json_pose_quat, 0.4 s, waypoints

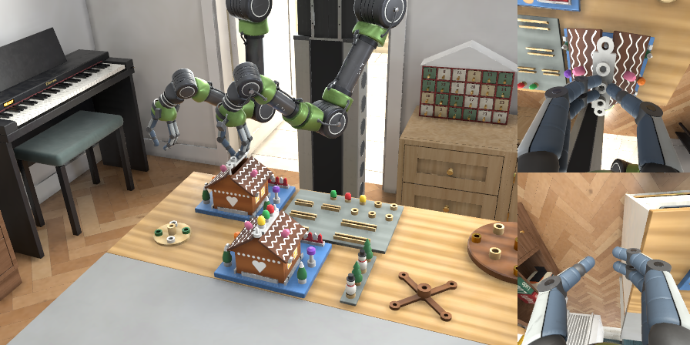R 384 -445 114, 17 -12 -98, -3 99 -13, 25, tips 0 -21 146, 12 21 147, -12 21 147. L 506 -96 192, 0 6 -100, -1 -100 -6, 7, tips 0 12 145, 12 -11 146, -12 -12 146. Base. Camera 1863 635 951, -79 -39 -48, -41 91 -7
{"right": {"position": [0.384, -0.445, 0.114], "rotation": [0.084, -0.018, 0.994, -0.063], "gripper": 0.025, "thumb": [0.000, -0.021, 0.146], "index": [0.012, 0.021, 0.147], "middle": [-0.012, 0.021, 0.147]}, "left": {"position": [0.506, -0.096, 0.192], "rotation": [0.030, -1.000, 0.003, 0.001], "gripper": 0.007, "thumb": [0.000, 0.012, 0.145], "index": [0.012, -0.011, 0.146], "middle": [-0.012, -0.012, 0.146]}, "base": [0.000, 0.000, 0.000]}

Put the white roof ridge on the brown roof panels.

{"right": {"thumb": [0.000, -0.022, 0.146]}, "left": {"position": [0.506, -0.096, 0.174], "gripper": 0.000, "thumb": [0.000, 0.003, 0.142], "index": [0.012, -0.004, 0.144], "middle": [-0.012, -0.005, 0.143]}}
